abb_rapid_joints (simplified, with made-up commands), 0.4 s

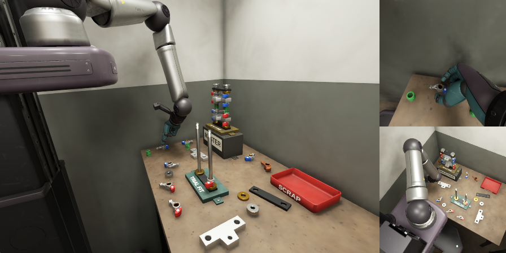R joints -39 84 -14 96 -73 -57 45, 313 288 53, -41 9 -91, 23 97 -1, 23, tips 16 20 124, 15 74 125, 7 43 74, -10 40 66, -21 40 60. Torso joints 901. Base. Camera 165 -512 372, 33 89 -30, 93 -36 -6
MoveAbsJ [-39.3,83.8,-14.4,96.0,-72.6,-56.8,44.5], v10, fine, tool0;
g_MoveTo 23.4;
Set_thumb [15.5,20.1,123.9];
Set_index [15.1,73.7,125.4];
Set_middle [6.6,43.5,73.6];
Set_ring [-9.9,40.0,66.3];
Set_little [-21.4,39.5,59.7];
Set_torso [901.5];
Set_base [0.0,0.0,0.0];

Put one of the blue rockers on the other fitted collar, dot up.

MoveAbsJ [-39.4,84.5,-14.1,95.1,-72.3,-56.5,44.5], v10, fine, tool0;
g_MoveTo 23.1;
Set_thumb [15.4,20.1,123.9];
Set_index [15.0,74.3,125.3];
Set_middle [6.6,43.5,73.8];
Set_little [-21.2,39.5,59.8];
